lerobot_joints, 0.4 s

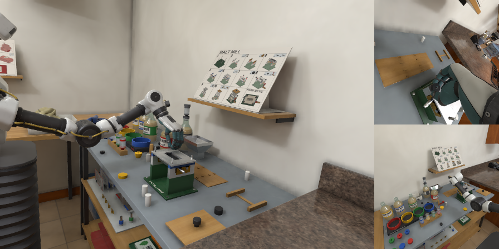R joints 68 -5 55 -34 -95 50, 686 -273 149, 0 0 -100, 55 -84 0, 16, tips 12 32 123, 21 62 125, 3 64 126, -13 58 122, -27 60 110. Torso joints 279. Base. Camera 147 -1114 471, 57 79 -22, 82 -57 8
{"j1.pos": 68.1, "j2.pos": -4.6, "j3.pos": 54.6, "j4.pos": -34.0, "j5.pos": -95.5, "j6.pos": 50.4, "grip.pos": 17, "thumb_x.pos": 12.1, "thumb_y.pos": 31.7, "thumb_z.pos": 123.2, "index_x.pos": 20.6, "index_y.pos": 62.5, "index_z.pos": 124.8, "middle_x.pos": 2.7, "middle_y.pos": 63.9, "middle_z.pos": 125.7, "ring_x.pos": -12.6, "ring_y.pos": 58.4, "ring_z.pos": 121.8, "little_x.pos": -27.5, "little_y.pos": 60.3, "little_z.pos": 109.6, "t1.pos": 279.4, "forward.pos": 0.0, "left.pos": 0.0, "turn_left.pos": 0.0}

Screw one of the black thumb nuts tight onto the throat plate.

{"j1.pos": 69.7, "j2.pos": -4.8, "j3.pos": 51.0, "j4.pos": -36.0, "j5.pos": -97.0, "j6.pos": 56.4, "grip.pos": 1, "thumb_x.pos": 22.4, "thumb_y.pos": 68.8, "thumb_z.pos": 104.7, "index_x.pos": 19.8, "index_y.pos": 41.9, "index_z.pos": 116.0, "middle_x.pos": 4.3, "middle_y.pos": 48.1, "middle_z.pos": 118.8, "ring_x.pos": -12.5, "ring_y.pos": 58.0, "ring_z.pos": 121.1, "little_x.pos": -27.4, "little_y.pos": 60.9, "little_z.pos": 109.7, "t1.pos": 279.4, "forward.pos": -0.2, "left.pos": 0.0, "turn_left.pos": 0.0}
